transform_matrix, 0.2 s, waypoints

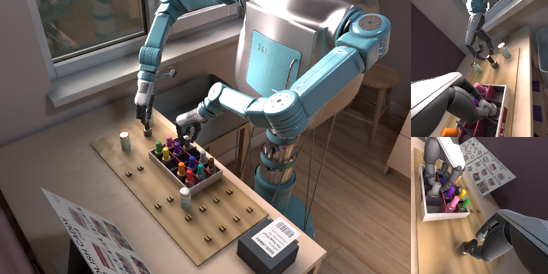R 423 -295 91, 4 2 -100, 82 57 4, 11, tips 15 29 124, 16 66 125, 6 44 74. L 371 -120 85, 4 -3 -100, -77 64 -5, 7, tips 15 -31 125, 16 -60 126, 7 -45 63. Base. Camera 947 677 922, -49 -59 -64, -78 63 1
right matrix: -0.567 0.823 0.037 0.423 0.824 0.567 0.022 -0.295 -0.003 0.043 -0.999 0.091; gripper: 0.011; thumb: 0.015 0.029 0.124; index: 0.016 0.066 0.125; middle: 0.006 0.044 0.074
left matrix: -0.642 -0.766 0.036 0.371 -0.767 0.641 -0.032 -0.120 0.002 -0.048 -0.999 0.085; gripper: 0.007; thumb: 0.015 -0.031 0.125; index: 0.016 -0.060 0.126; middle: 0.007 -0.045 0.063
base: 0.000 0.000 0.000

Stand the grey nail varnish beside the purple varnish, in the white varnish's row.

right matrix: -0.567 0.823 0.040 0.423 0.823 0.567 0.021 -0.295 -0.005 0.045 -0.999 0.079; gripper: 0.006; thumb: 0.015 0.033 0.124; index: 0.016 0.062 0.125; middle: 0.006 0.044 0.075
left matrix: -0.641 -0.766 0.036 0.371 -0.767 0.641 -0.032 -0.120 0.002 -0.048 -0.999 0.085; gripper: 0.009; thumb: 0.015 -0.029 0.125; index: 0.016 -0.062 0.126
